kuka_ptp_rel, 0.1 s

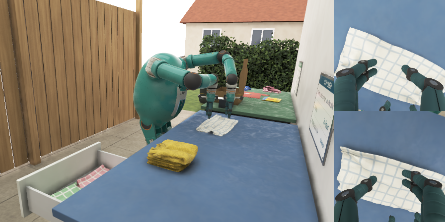R joints 82 46 -72 119 80 -88 -17, 357 -76 892, 0 0 -100, -28 96 0, 54, tips 0 -36 146, 12 35 147, -12 35 146. L joints 112 28 -106 84 -71 62 -3, 471 -4 895, 2 2 -100, 27 -96 -1, 53, tips 0 36 145, 12 -35 146, -12 -35 147. Torso joints 477. Base. Camera 695 -1500 1290, -40 88 -26, 91 42 4

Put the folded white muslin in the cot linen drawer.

R: PTP_REL {A1 0.04, A2 -1.46, A3 -0.01, A4 -0.93, A5 -0.32, A6 -0.31, A7 4.18}
R: GRIP(54.0)
L: PTP_REL {A1 -0.63, A2 -1.42, A3 0.71, A4 -2.11, A5 -0.04, A6 0.73, A7 -4.21}
L: GRIP(53.8)
